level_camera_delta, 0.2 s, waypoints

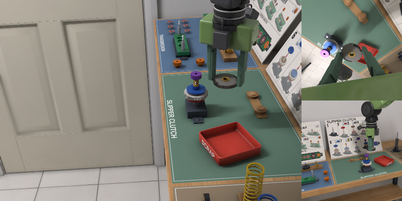R 144 417 739, 0 100 0, 85 0 -52, 56. Camera 534, -3 53 85, 100 6 0

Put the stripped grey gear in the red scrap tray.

R498527458500494500489
